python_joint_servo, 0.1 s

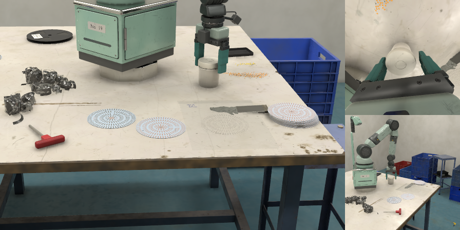R joints -15 45 8 141 48 -8 71, 269 81 66, 0 0 -100, 99 -14 0, 85. Camera 1159 -1198 578, -58 71 -40, 77 64 2
arm.servo_j([-0.255, 0.782, 0.145, 2.456, 0.830, -0.138, 1.239])
arm.gripper.move(0.085)

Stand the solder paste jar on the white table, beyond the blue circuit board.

arm.servo_j([-0.268, 0.765, 0.131, 2.460, 0.837, -0.122, 1.236])
arm.gripper.move(0.094)
